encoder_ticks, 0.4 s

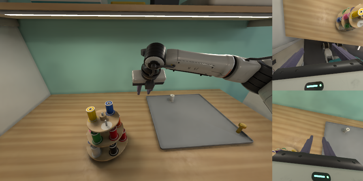R joints 107 45 -92 105 -110 86 74, 581 -226 195, 56 -13 -82, -23 -97 0, 41. L joints 146 53 -113 104 -53 105 -131, 370 269 297, 0 0 -100, 0 -100 0, 128. Torso joints 278. Base. Head -20 30. Camera 155 -31 472, 81 -29 -50, -34 -94 0
3261,2555,1002,3245,800,3028,2888,41,3705,2647,767,3227,1444,3243,561,128,278,0,0,2048,1822,2389

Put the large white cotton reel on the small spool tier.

3207,2655,998,3160,797,2938,2718,41,3705,2647,767,3226,1443,3243,561,128,278,0,0,2048,1824,2390
